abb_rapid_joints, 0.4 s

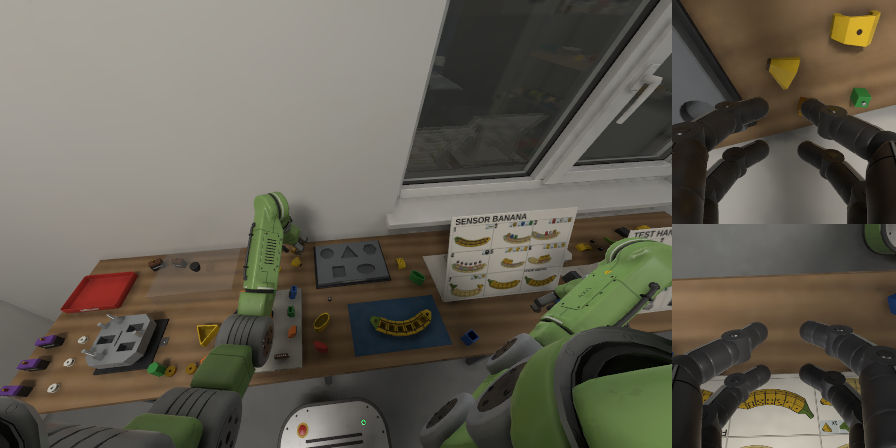R joints 63 -4 76 43 114 155 -38, 290 -600 147, 0 0 -100, 0 100 0, 22, tips 18 -19 147, 18 19 147, -18 19 147, -18 -19 147. L joints -9 18 28 72 135 131 33, 620 96 107, 24 -8 -97, 34 94 0, 22, tips 18 19 147, 18 -19 146, -18 -19 146, -18 19 146. Torso joints 660. Base. Camera 113 -10 747, 68 -7 -73, -10 -100 0
T_ROB_R: MoveAbsJ [62.6,-3.6,76.2,42.7,114.3,154.5,-38.3], vmax, fine, tool0;
T_ROB_R: g_MoveTo 22.2;
T_ROB_R: Set_thumb [18.4,-18.8,146.8];
T_ROB_R: Set_index [18.4,19.4,147.0];
T_ROB_R: Set_middle [-18.4,19.4,147.0];
T_ROB_R: Set_ring [-18.4,-18.9,146.9];
T_ROB_L: MoveAbsJ [-9.4,18.2,28.2,72.1,135.0,130.9,32.6], vmax, fine, tool0;
T_ROB_L: g_MoveTo 22.2;
T_ROB_L: Set_thumb [18.4,19.3,146.9];
T_ROB_L: Set_index [18.4,-18.9,146.4];
T_ROB_L: Set_middle [-18.4,-18.9,146.4];
T_ROB_L: Set_ring [-18.4,19.0,146.4];
Set_torso [660.0];
Set_base [0.0,0.0,0.0];

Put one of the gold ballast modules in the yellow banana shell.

T_ROB_R: MoveAbsJ [62.5,-3.5,75.9,42.8,114.4,154.4,-38.1], vmax, fine, tool0;
T_ROB_R: g_MoveTo 21.9;
T_ROB_R: Set_index [18.4,19.2,147.1];
T_ROB_R: Set_middle [-18.4,19.2,147.1];
T_ROB_R: Set_ring [-18.4,-19.2,147.1];
T_ROB_L: MoveAbsJ [-8.7,22.6,25.5,68.5,137.3,127.7,33.9], vmax, fine, tool0;
T_ROB_L: g_MoveTo 22.0;
T_ROB_L: Set_index [18.4,-19.3,146.5];
T_ROB_L: Set_middle [-18.4,-19.3,146.5];
T_ROB_L: Set_ring [-18.4,19.3,146.5];
Set_base [-0.1,-0.1,0.0];
